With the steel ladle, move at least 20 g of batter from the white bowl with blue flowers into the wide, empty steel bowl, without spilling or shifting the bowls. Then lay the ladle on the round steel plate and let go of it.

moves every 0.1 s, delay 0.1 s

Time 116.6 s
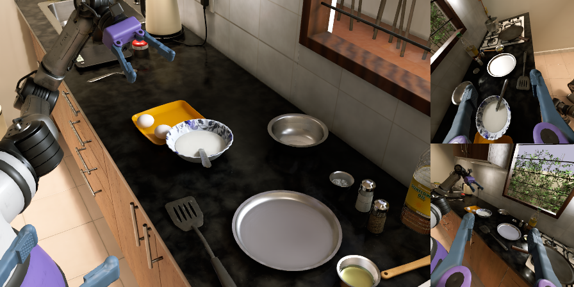C536 R459602338538507592592503461100e427672257 L465616481566550444432509427100e379653510

hold
R500498500 L500498500
R500493500e500493500 L500493500e500493500
R500486500e499486500 L500486500e499485500
R500479500e500480500 L500479500e500480500
R500475500e502475500 L500475500e502477501
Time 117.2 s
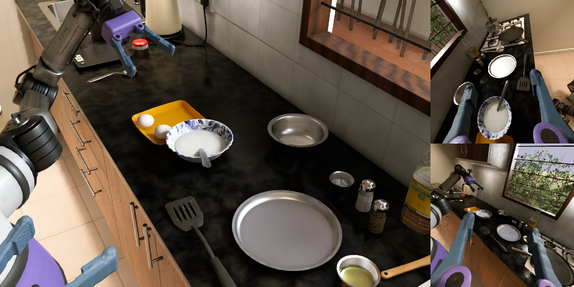C536 R459597338538507592592503461100e428668257 L465611481566550444432509427100e380649510

R500474500e502474499 L500474500e502476501
R500478500e501478500 L500478500e500478500
R500481500e500481500 L500480500e500480500
R500481500e500481500 L500481500e500481500
R500481500e500481500 L500481500e500481500
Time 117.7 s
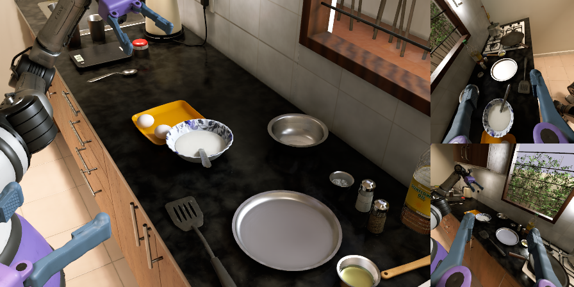C536 R459585338538507592592503461100e428655257 L465598481566550444432509427100e380637511

R500482500e499482500 L500482500e499482500
R500481500e500481500 L500481500e500481500
R500481500e500481500 L500482500e500482500
R500482500e499482500 L500482500e499482500
R500485500e497485500 L500485500e497483498
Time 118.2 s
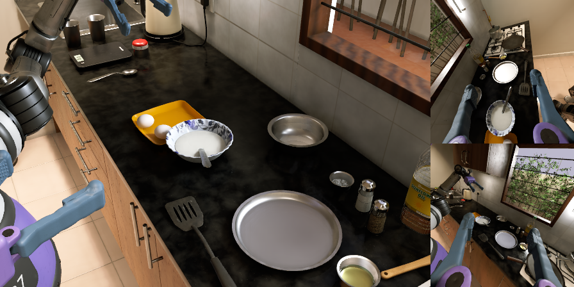C536 R459574338538507592592503461100e428644257 L465588481566550444432509427100e380626511

R500491500e497491500 L500491500e497489498
hold
L500500500
hold
hold
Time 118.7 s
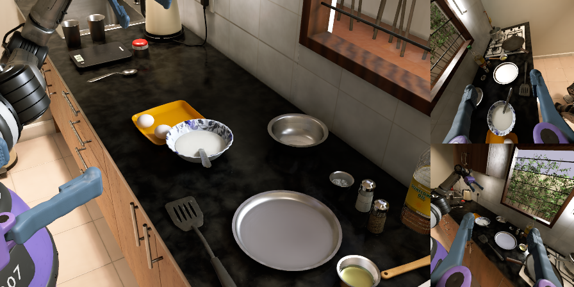C536 R459571338538507592592503461100e427640257 L465585481566550444432509427100e379621510

hold
L504505501502500498500
L509512503503500496488
R500500500 L514520505505499494500
L518528506508499492476
L522536505511499489500
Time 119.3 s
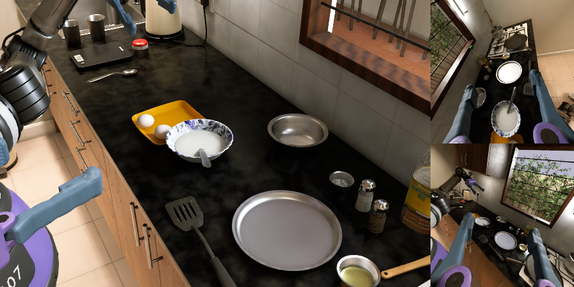C536 R459571338538507592592503461100e427640257 L467589482569549446433514428099e378624509

L525540504512498487488
L524542502512496486500e487528484
L521543499512496486488e486530481
L518543496512495486500e484529478
L515540494511495487490e478516480
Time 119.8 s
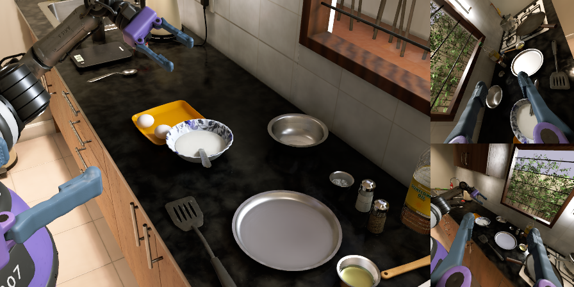C536 R459571338538507592592503461100e427640257 L481612484582541460444547432052e372638501

L509528493508497490500e468476492
L504515496505498495500e465436505
L502510498503498497500e477433507
L502510499502498497500e488452503
L502511499502498497500e496470501
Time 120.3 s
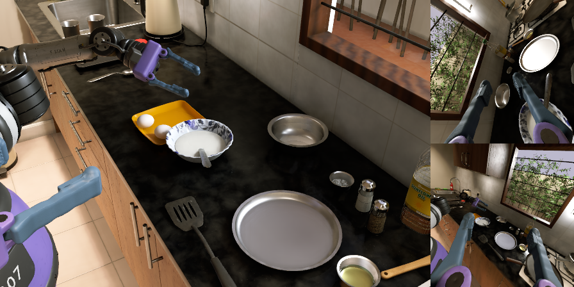C536 R459571338538507592592503461100e427640257 L486626481590532470456564437042e357622498

L502510499503498497500e498488500
L502509499503498497500e500497500
L502509498502498497500e501499500
L503511497502498497500
L503517497504497496500
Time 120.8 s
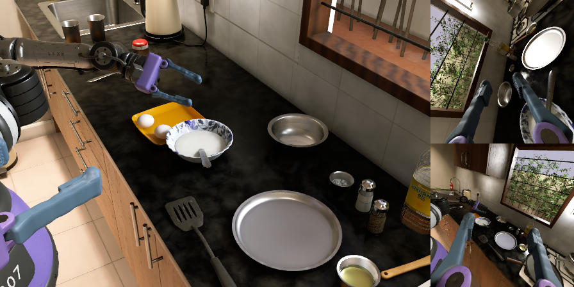C536 R459571338538507592592503461100e427640257 L487632480593528475463569438042e356614499

L503523495506496494500
L503525493506496493500e531439519
L501531491506495492500e539466519
L499539490508491490500e542500521
L496543489510489490500e543522521
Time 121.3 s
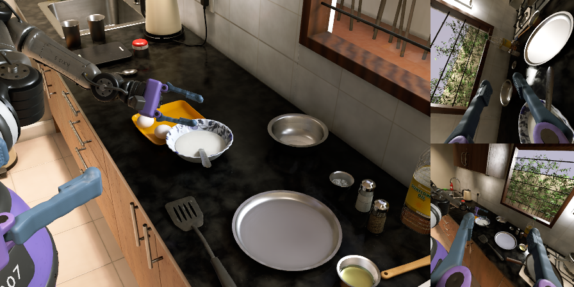C536 R459571338538507592592503461100e427640257 L489645477597519484475579444042e368595506

L494541491510489492500
Re500499500 L493538492509489493500e558524516
L494531495507491495500e583508512
L495526499506492496500e593502505
L495525500505493497500e586510495
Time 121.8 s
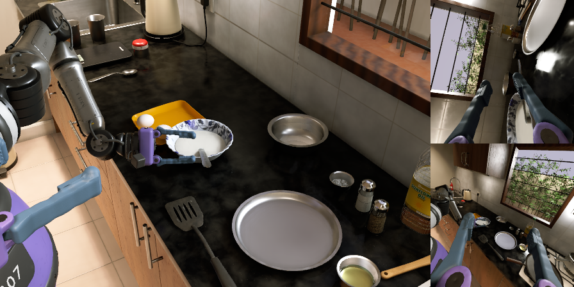C536 R459571338538507592592503461100e427640256 L486665472600505504497589455042e400606516

L496521499503494498500
L497515500502495498500
L498508501
L499503500500498500500
L500500500500499500500
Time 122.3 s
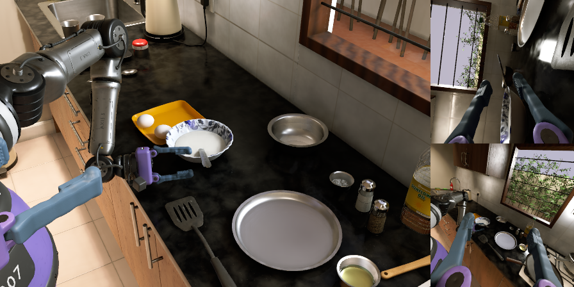C536 R459571338538507592592503461100e427640256 L483676471599500514505592462042e431612512

hold
hold
L502500501
L505501501
L511501502
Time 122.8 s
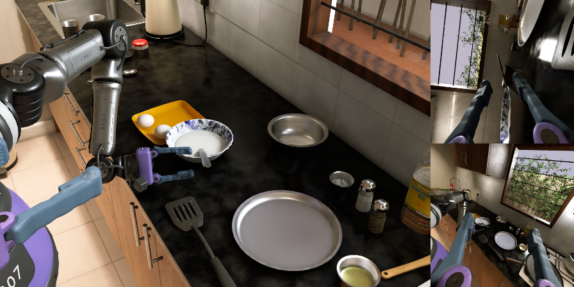C536 R459571338538507592592503461100e427640256 L484676472599500515506592462042e431612512

L517501503
L519501504
L518501503
L513501502
L508501502
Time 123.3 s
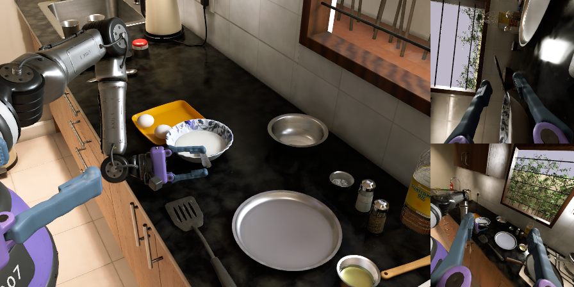C536 R459571338538507592592503461100e427640256 L493676473599500515506592462042e431612512

hold
L501500500500499500500
L500500500500499500460
L500500500500500500460
L500500500500500500460
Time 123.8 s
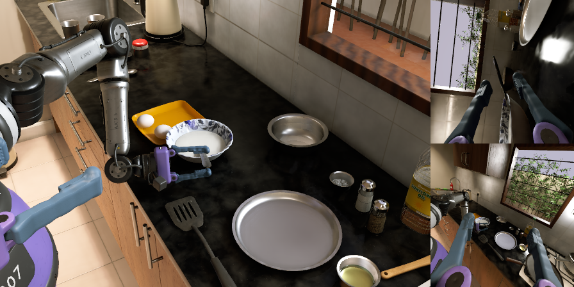C536 R459571338538507592592503461100e427640256 L494677474599500515506592462042e432612512

L500500500500500500463
hold
hold
hold
hold
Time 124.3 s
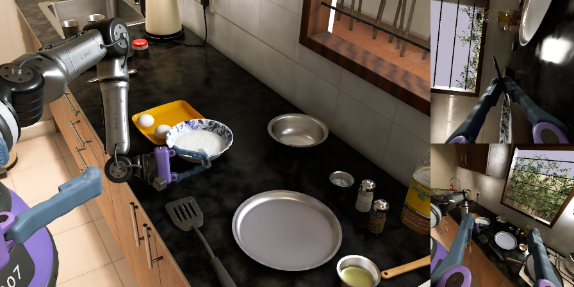C536 R459571338538507592592503461100e427640256 L494677474599500515506592462002e432612512

hold
L499476500501500500500
Re500500500 L499454500502501501500e447475514
L499454499e455474508
L499467499e474481502
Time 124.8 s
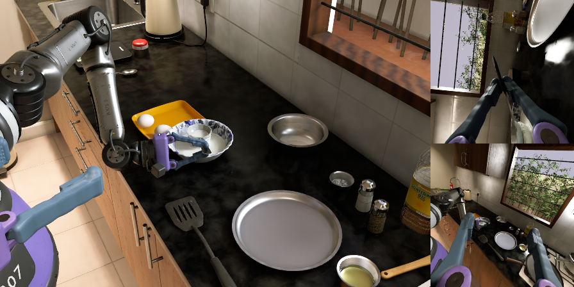C536 R459571339538507592592503461100e427640256 L494664474599501515505593463002e420607515

L501483500501500499500e487491501
hold
hold
hold
hold
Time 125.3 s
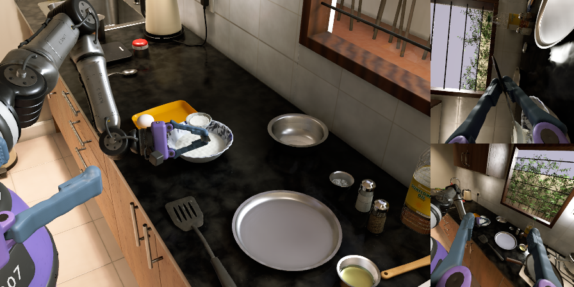C536 R459571339538507592592503461100e427640256 L494658474599500514505593464002e413601516

L500500500
hold
hold
hold
hold
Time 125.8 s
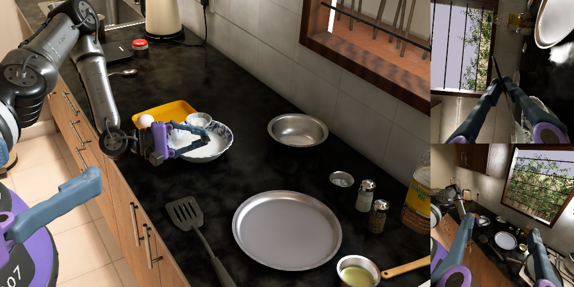C536 R459571338538507592592503461100e427640256 L494658474599500514505593464002e413601516

hold
hold
hold
hold
hold
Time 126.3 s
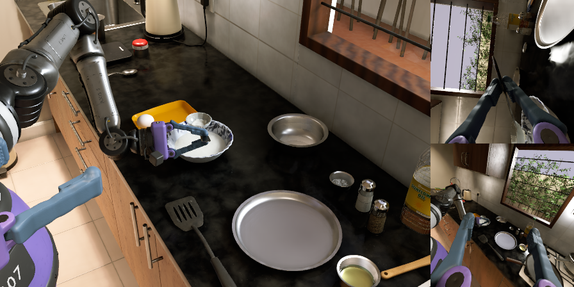C536 R459571338538507592592503461100e427640256 L494658474599500514505593464002e413601516

hold
hold
hold
hold
hold
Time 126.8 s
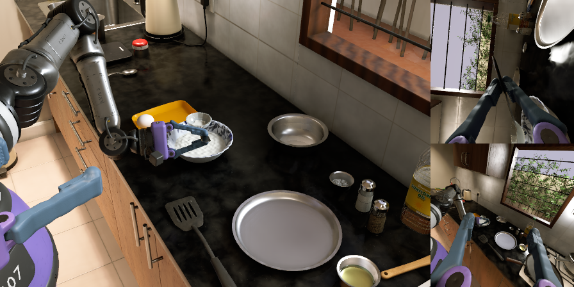C536 R459571338538507592592503461100e427640256 L494658474599500514505593464002e413601516

hold
hold
hold
hold
hold
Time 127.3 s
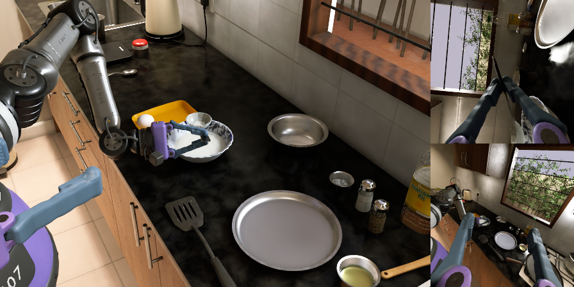C536 R459571338538507592592503461100e427640256 L494658474599500514505593464002e413601516

hold
hold
hold
hold
hold
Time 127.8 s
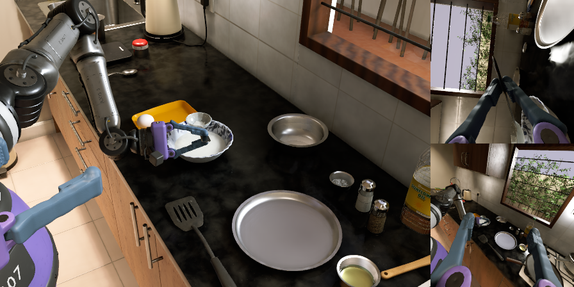C536 R459571338538507592592503461100e427640256 L494658474599500514505593464002e413601516

hold
hold
hold
hold
hold
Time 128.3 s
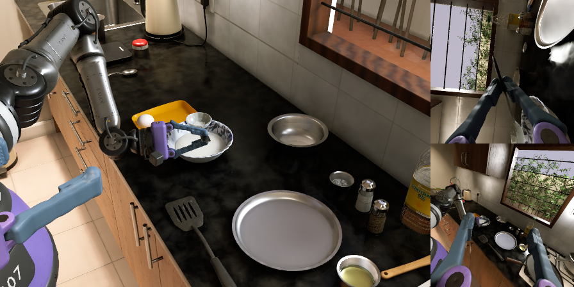C536 R459571338538507592592503461100e427640256 L494658474599500514505593464002e413601516

hold
hold
hold
hold
hold
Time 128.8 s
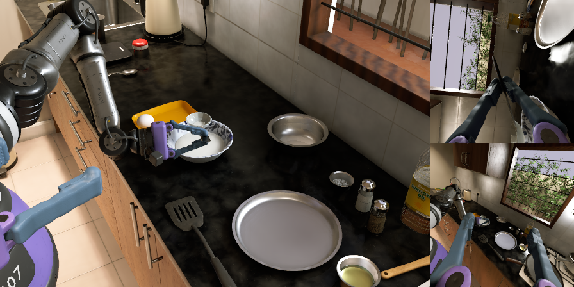C536 R459571338538507592592503461100e427640256 L494658474599500514505593464002e413601516

hold
hold
L500502500498500500500
L500504501496500499500
L500508502492500499500
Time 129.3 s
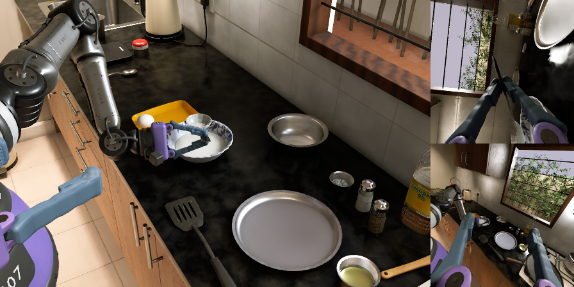C536 R459571338538507592592503461100e427640256 L494659474599500514505592462002e413602516

L500512503490499499500
L500519502491499499500e521509497
L500525501495500499500e527512495
L500525500503500500500e526515494
L500521498509499501500e523515495
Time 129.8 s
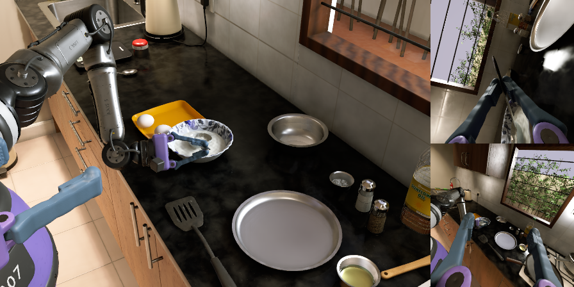C536 R459571338538507592592503461100e427640256 L494668475599500515508586450002e422606515

L500515498509499502500
L500510499506500501500
hold
L500497500501500501500
L500476499502500501500
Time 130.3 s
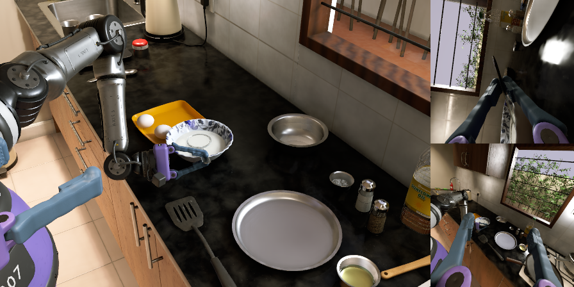C536 R459571338538507592592503461100e427640256 L494675474599499515507592460002e429611513

L500457498504500500500
L500460498504501500500
L500474499
L501488500
L501496500
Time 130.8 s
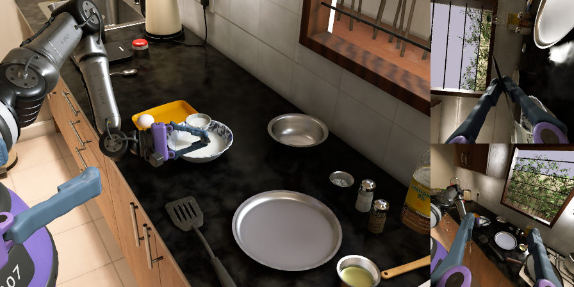C536 R459571338538507592592503461100e427640256 L494659473599500515505593464002e415601515

hold
L499500500
hold
hold
L500499500
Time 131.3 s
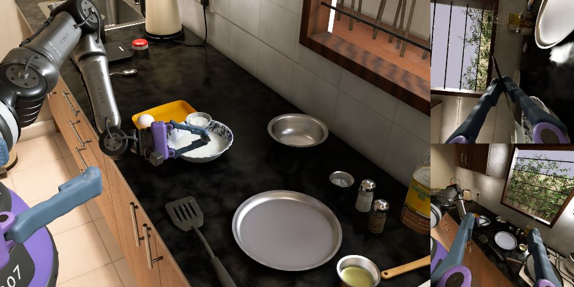C536 R459571338538507592592503461100e427640256 L494658474599500515505593464002e414600516

L500498500
hold
hold
hold
hold
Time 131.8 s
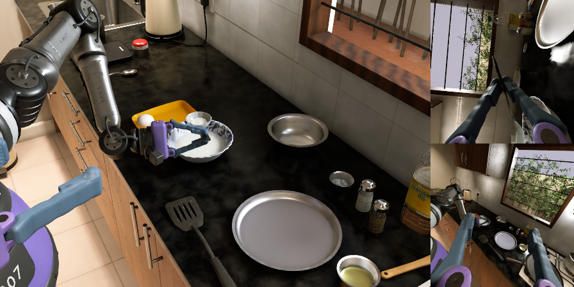C536 R459571338538507592592503461100e427640256 L494657474599500515505593464002e414600516

hold
hold
hold
hold
hold
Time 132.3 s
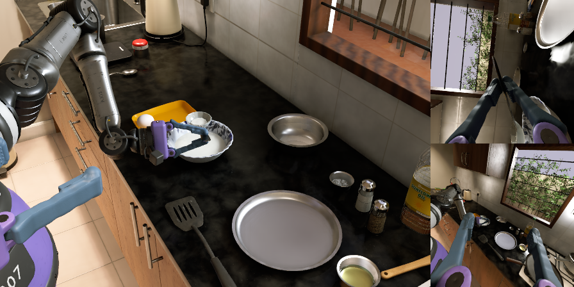C536 R459571338538507592592503461100e427640256 L494657474599500515505593464002e414600516

hold
hold
hold
hold
hold
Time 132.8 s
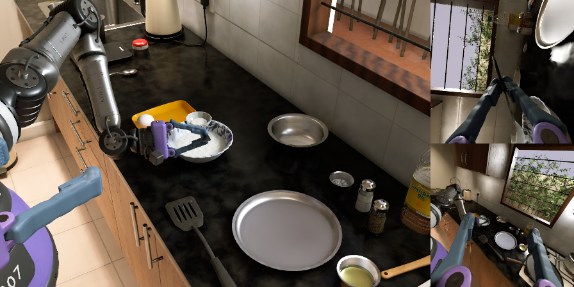C536 R459571338538507592592503461100e427640256 L494657474599500515505593464002e414600516

hold
hold
hold
hold
hold
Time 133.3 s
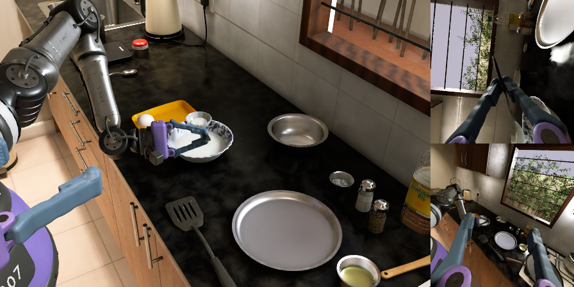C536 R459571338538507592592503461100e427640256 L494657474599500515505593464002e414600516

hold
hold
hold
hold
hold
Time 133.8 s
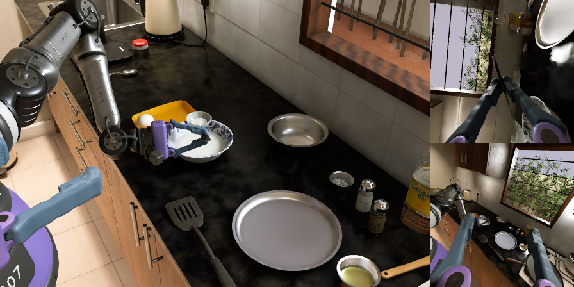C536 R459571338538507592592503461100e427640256 L494657474599500515505593464002e414600516

hold
L508500501
L518500501
L532500502
L543500502
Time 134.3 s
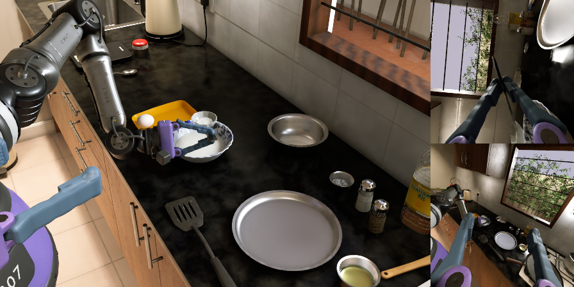C536 R459571338538507592592503461100e427640256 L500657474599500515505593464002e415601515

L550500502
L553500503
L554499503
L554499503
L554500503
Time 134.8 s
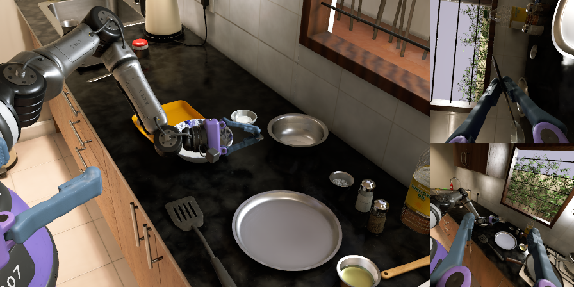C536 R459571338538507592592503461100e427640256 L525657476599499515506593464002e428608513

L554500503
L554498503499499500500
L552495504496499500500
L541489507490500499500
L528483510485500498500
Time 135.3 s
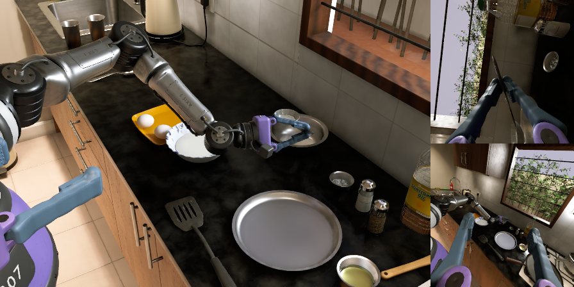C536 R459571338538507592592503461100e427640256 L558656478599500515507591459002e444614507

L515481512483500498500
L506481513482500498500
L500481515482500497500
L498482516483500497500
L498484517483500497500
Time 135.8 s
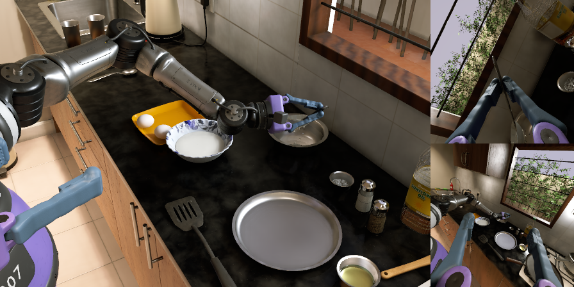C536 R459571338538507592592503461100e427640256 L563646486599500515511572431002e443613507

L497485518482500497500
L497487520482500498500
L497488521482500498500
L497489522483500497500
L497491523483500497500
